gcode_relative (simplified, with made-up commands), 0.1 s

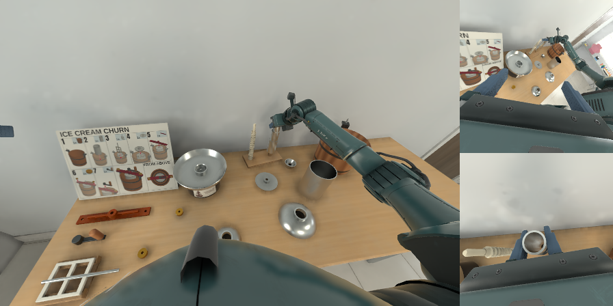R 692 -308 1005, 68 8 -73, 12 -99 0, 31. L 351 328 1273, 45 -76 -46, -68 -63 38, 110. Base. Head -8 44. Camera 111 -11 1414, 71 -10 -69, -14 -99 0

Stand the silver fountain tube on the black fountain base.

T1 G91 G1 X-12.7 Y11.2 Z15.1 A-0.1 B0.2 C0.5 S0.0
